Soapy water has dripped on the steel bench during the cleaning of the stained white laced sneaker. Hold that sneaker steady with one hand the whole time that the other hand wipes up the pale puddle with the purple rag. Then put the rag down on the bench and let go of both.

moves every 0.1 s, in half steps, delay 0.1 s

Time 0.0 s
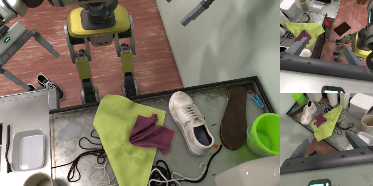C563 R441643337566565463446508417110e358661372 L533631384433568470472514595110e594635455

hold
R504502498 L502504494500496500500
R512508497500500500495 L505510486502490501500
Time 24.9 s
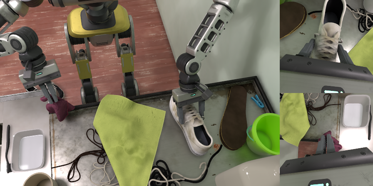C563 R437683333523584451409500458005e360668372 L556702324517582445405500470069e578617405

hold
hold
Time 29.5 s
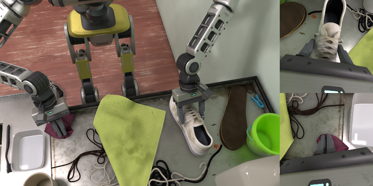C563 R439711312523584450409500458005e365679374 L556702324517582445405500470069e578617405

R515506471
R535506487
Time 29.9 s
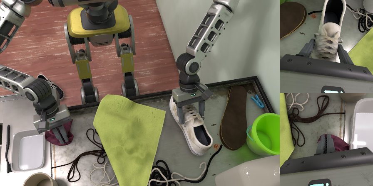C563 R444711307523584450409500458005e369680370 L556702324517582445405500470069e578617405

R556506536
R544506542
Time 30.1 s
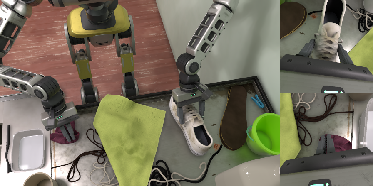C563 R450711310523584450409500458005e373681368 L556702324517582445405500470069e578617405

R527506544
R505506542
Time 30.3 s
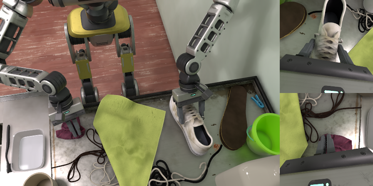C563 R454711315523584450409500458005e376683367 L556702324517582445405500470069e578617405

R484508531
R463508515
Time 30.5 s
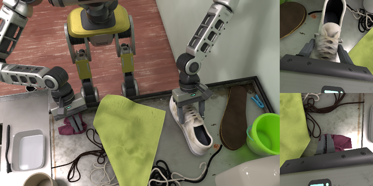C563 R454711319523583450409500458005e376684368 L556702324517582445405500470069e578617405

R447506499
R441508482
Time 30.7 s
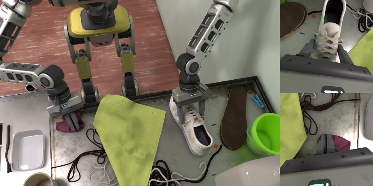C563 R449711319523583450409500458005e372683370 L556702324517582445405500470069e578617405

R445508467
R455506460
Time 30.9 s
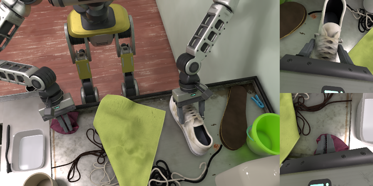C563 R443712317523583450409500458005e367681373 L556702324517582445405500470069e578617405

R470506457
R492506461
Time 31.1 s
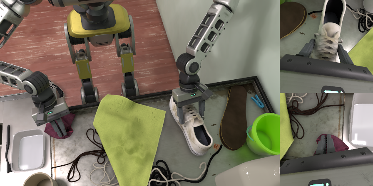C563 R439711312523584450409500458005e365679374 L556702324517582445405500470069e578617405

R513506470
R534506489
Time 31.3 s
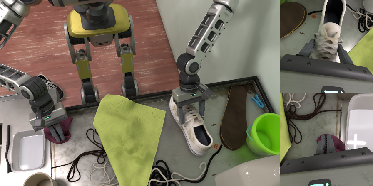C563 R439711308523584450409500458005e366679373 L556702324517582445405500470069e578617405

R544506502
R530506503
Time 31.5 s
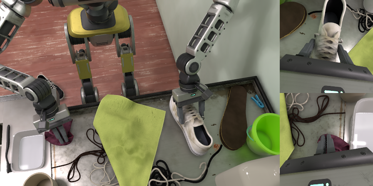C563 R444711307523584450409500458005e369680371 L556702324517582445405500470069e578617405

hold
hold
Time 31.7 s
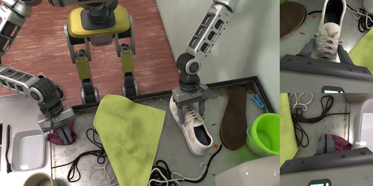C563 R446711307523584450409500458005e372681369 L556702324517582445405500470069e578617405

hold
R508504506
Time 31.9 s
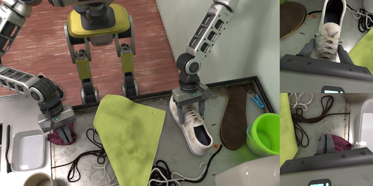C563 R446711307523584450409500458005e372681369 L556702324517582445405500470069e578617405

R515502509
R518500509
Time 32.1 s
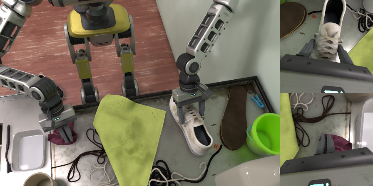C563 R447711308523584450409500458005e372681369 L556702324517582445405500470069e578617405

R518498509502500501540 L501500498500500500540
R514498505500500500540 L501500498500500500540
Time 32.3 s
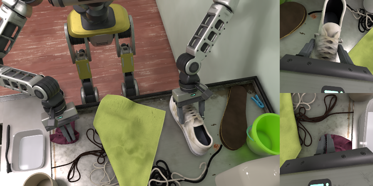C563 R449711309523584451409500458005e373682368 L556702324517582445405500470069e578617405

R506500502500500500540 L500500500500500500537
R500500500501500498511
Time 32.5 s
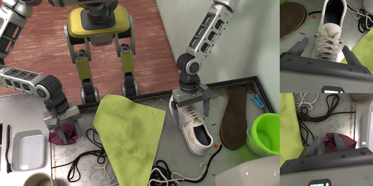C563 R450711309523584450409500458045e375682367 L556702324517582445405500470110e578617405

hold
R500502500500500500500
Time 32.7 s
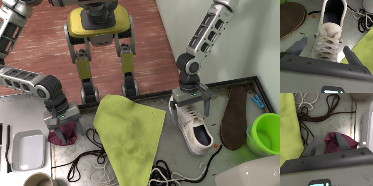C563 R450711309523584451409500458055e375682367 L556702324517582445405500470110e578617405

R499500502 L500498500
R499486504 L499486502
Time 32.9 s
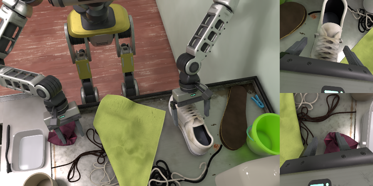C563 R450711310523584451409500458055e375682367 L556702324517582445405500470110e578617405

R497470508 L499470504
R494452511 L497452508
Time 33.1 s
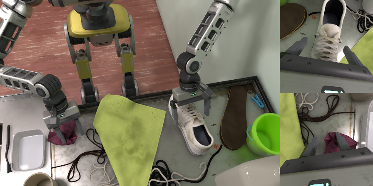C563 R450709310523584451409500458055e374682367 L556700324517582445405500470110e578616406

R492438514 L497438510
R492430517 L496428512
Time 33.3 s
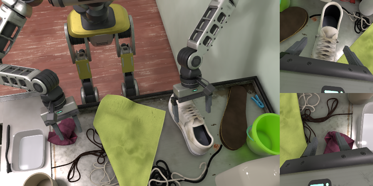C563 R449703312523584451409500458055e374680366 L555694325517582445405500470110e578614408

R491428521 L496426512
R490430523 L496426515
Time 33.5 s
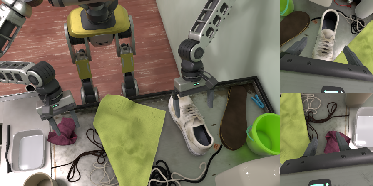C563 R448695314523584451409500458055e373677365 L555685327517582445404500470110e579610412

R490434520 L496430515
R493450515 L497448510
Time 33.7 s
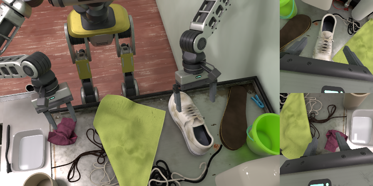C563 R447687316523584451409500458055e373674364 L555677328517582445404500470110e579607416

R495468509 L498466506
R499484504 L499484502
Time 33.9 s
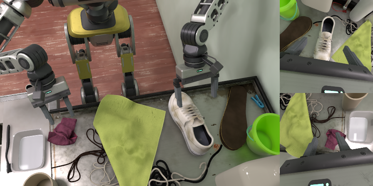C563 R446682318523584451409500458055e373671363 L554672329517582445404500470110e578606419

L500496500
R500500500
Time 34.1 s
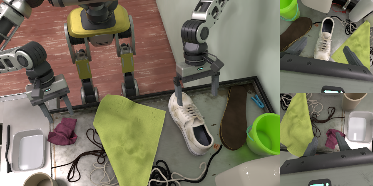C563 R446681318523584451409500458055e373670362 L554671329517582445404500470110e578605420

hold
hold
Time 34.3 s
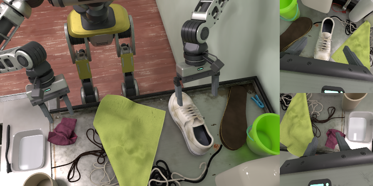C563 R446681318523584451409500458055e373670362 L554671329517582445405500470110e578605420

hold
hold
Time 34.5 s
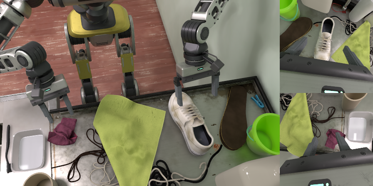C563 R446681318523584451409500458055e373670362 L554671329517582445405500470110e578605420

hold
hold
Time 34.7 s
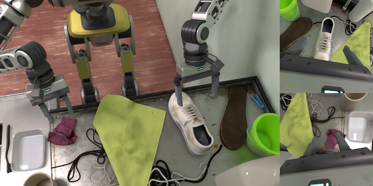C563 R446681318523584451409500458055e373670362 L554671329517582445405500470110e578605420

hold
hold
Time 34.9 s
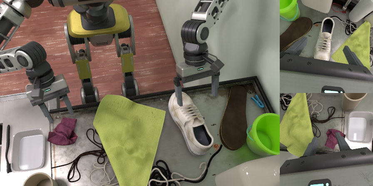C563 R446681318523584451409500458055e373670362 L554671329517582445405500470110e578605420

hold
hold
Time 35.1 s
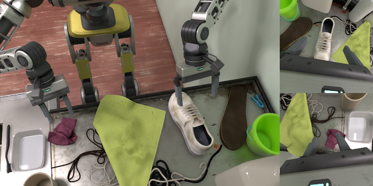C563 R446681318523584451409500458055e373670362 L554671329517582445405500470110e578605420

hold
hold
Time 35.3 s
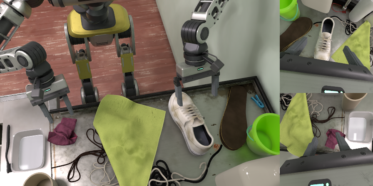C563 R446681318523584451409500458055e373670362 L554671329517582445405500470110e578605420

hold
hold
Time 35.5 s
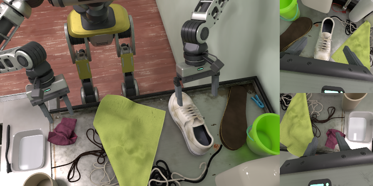C563 R446681318523584451409500458055e373670362 L554671329517582445405500470110e578605420

done
